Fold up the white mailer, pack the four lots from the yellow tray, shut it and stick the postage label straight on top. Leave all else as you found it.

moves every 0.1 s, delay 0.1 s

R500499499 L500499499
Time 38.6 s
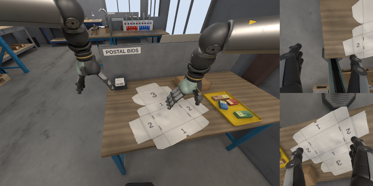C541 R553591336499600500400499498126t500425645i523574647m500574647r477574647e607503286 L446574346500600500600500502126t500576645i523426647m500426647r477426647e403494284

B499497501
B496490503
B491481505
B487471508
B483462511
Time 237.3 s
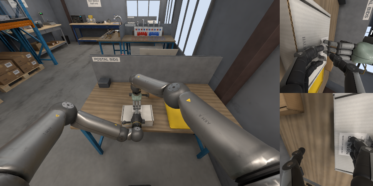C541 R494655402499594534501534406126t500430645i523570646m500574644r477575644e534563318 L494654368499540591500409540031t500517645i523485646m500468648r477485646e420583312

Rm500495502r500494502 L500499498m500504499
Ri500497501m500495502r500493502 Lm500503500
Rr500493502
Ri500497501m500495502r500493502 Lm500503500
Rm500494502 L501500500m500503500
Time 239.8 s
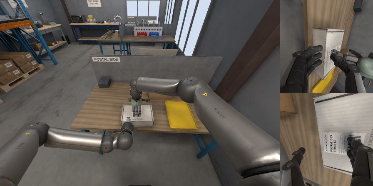C541 R494655388499594535501535406121t500430645i523566647m500569646r477567647e549559321 L481655346499563578499422563022t500520645i523481646m500481647r477481647e396595296

R501505482
R501505485m500502500
R502505491i500498501r500508498
Ri500494502m500503499r500509497
Rm500505499
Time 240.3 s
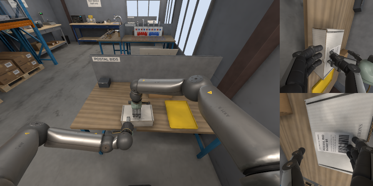C541 R494655382499594535500535406117t500430645i523575644m500565647r477567647e552557322 L481654346499563578499422563022t500520645i523481646m500481647r477481647e395594296

Ri500495501m500507498r500498500
R502504498i500496501m500508498r500495501
Ri500496501m500509498r500494502
Ri500499501m500510498 L502499498
hold
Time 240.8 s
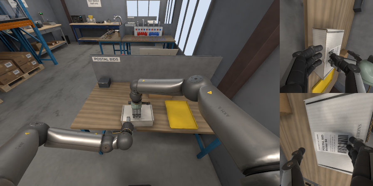C541 R494655381499594534501535406116t500430645i523568646m500563647r477570646e552558322 L481654346499563578499422563022t500520645i523481646m500481647r477481647e396594296

Rm500511497
Rm500512497
Rm500512496
R502503497m500513496 L500500499t500501500i500499500m500499499r500499500
R502488497m500513496 L493499500500505500500t500503500i500497500m500498499r500498500
R504468497m500508498 L484497501500510500500t500501500i500499500m500499500r500499500
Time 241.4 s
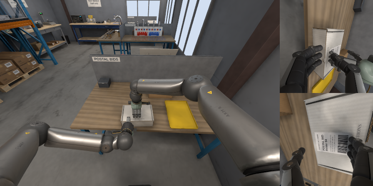C541 R494655381500594534501534406124t500430645i523567647m500572645r477568647e552557322 L481654346500563578500422563022t500521645i523481646m500480647r477481647e396594296

R513458494m500496501 L478496500500513500500t500504500i500496500m500496500r500496500e461501463
R526463487m500492502 L477496500500514500500t500502500i500499500m500499500r500499500
R539471482500500500500 L477496500500515500500t500505500i500495500m500496500r500495500
R545478480499500500500 L480496501500514500500t500501500i500499500m500499500r500499500
R550483480 L480497501500514500500t500504500i500496500m500496500r500496500
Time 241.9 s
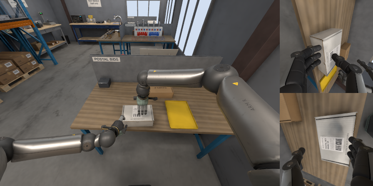C541 R506637375499593536501536407121t500430645i523568647m500569646r477568647e567547322 L469652348519563575515422561030t500525645i523477646m500477646r477477647e378592280

R551486479499500500500e551488486 L478497502500514500500t500501500i500499500m500499500r500499500
R551488477e549489483 L477496502500514499500t500505500i500496500m500496500r500496500
R552490476 L477496501500514499500t500501500i500499500m500499500r500499500
R553492477 L478496501500514500500t500504500i500496500m500496500r500496500
R552494477499500500500 L479497502500514500500t500501500i500499500m500499500r500499500
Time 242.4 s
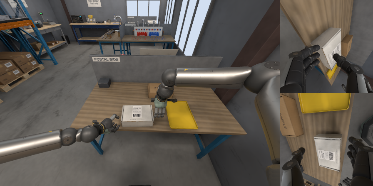C541 R533631363499594535501535406121t500430645i523568647m500569646r477568647e595541313 L457651348538563568530422555036t500528645i523474647m500474647r477474647e365580268

R535496485 L480496503500514500500t500504500i500496500m500496500r500496500
R514499494 L481496502500513500500t500507500i500493500m500493500r500493500
L486497502500509500500t500508500i500492500m500492500r500492500
L492499500
L498499499500501500500r500497500
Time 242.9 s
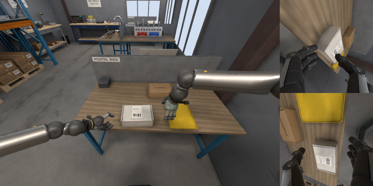C541 R545630358499594535501535406121t500430645i523568647m500569646r477568647e609541304 L448650350550563559541422548048t500533645i523468647m500468647r477468647e359573261

hold
hold
hold
hold
L500500499
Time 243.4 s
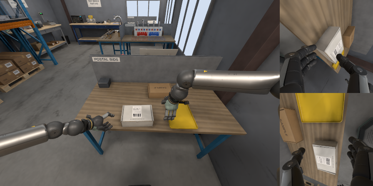C541 R545630358499594534501534406121t500430645i523568647m500569646r477568647e608541305 L448650350551563559541422548054t500537645i523465647m500465647r477465647e359572261

hold
hold
hold
hold
hold
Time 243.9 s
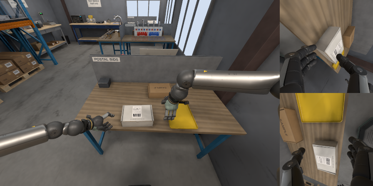C541 R545630358499594534501534406121t500430645i523568647m500569646r477568647e608541304 L448650350551563559541422548054t500537645i523465647m500465647r477465647e359572261

hold
hold
hold
hold
hold
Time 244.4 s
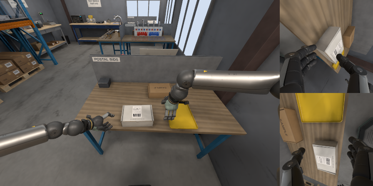C541 R545630358499594534501534406121t500430645i523568647m500569646r477568647e609541304 L448650350551563559541422548054t500537645i523465647m500465647r477465647e359572260

done
